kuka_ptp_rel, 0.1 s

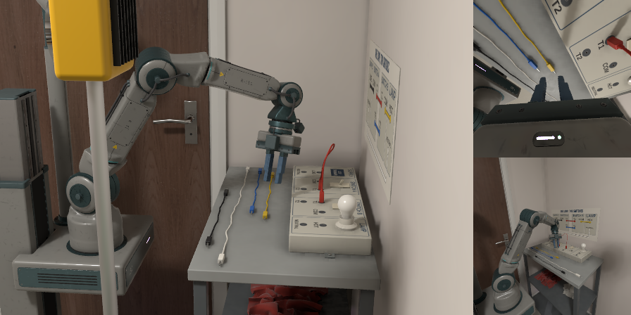R joints 16 26 36 88 -26 84 -36, 544 36 964, -14 -24 -96, 88 -48 0, 24. Torso joints 381. Base. Camera 595 -1491 1482, -9 95 -29, 100 10 0

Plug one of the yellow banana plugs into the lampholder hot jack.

PTP_REL {A1 -1.40, A2 0.51, A3 -0.16, A4 0.82, A5 -2.34, A6 0.71, A7 -0.84}
